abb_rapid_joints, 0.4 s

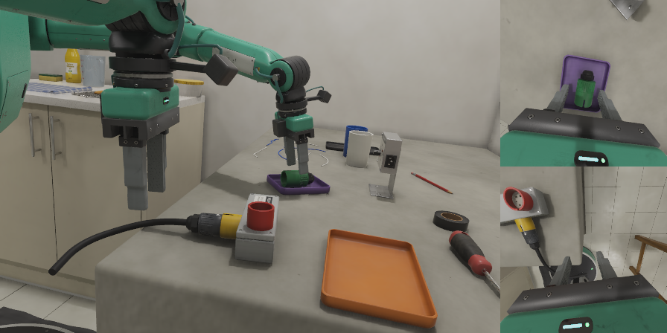R joints 55 101 -54 138 93 -85 66, 342 -435 946, 4 -1 -100, -46 -89 -1, 50. L joints 93 -6 -105 55 -90 72 -121, 719 -117 878, 22 -1 -98, -5 -100 0, 58. Torso joints 573. Camera 290 -872 1106, 37 89 -27, 93 -36 8
T_ROB_R: MoveAbsJ [55.2,100.8,-53.8,137.6,93.4,-85.1,66.3], vmax, fine, tool0;
T_ROB_R: g_MoveTo 50.0;
T_ROB_L: MoveAbsJ [93.1,-6.0,-105.1,54.6,-89.6,72.4,-121.3], vmax, fine, tool0;
T_ROB_L: g_MoveTo 58.4;
Set_torso [572.6];

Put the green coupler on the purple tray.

T_ROB_R: MoveAbsJ [55.2,100.7,-53.8,137.6,93.5,-85.2,66.3], vmax, fine, tool0;
T_ROB_L: MoveAbsJ [99.3,-4.3,-103.8,59.2,-85.6,76.2,-119.6], vmax, fine, tool0;
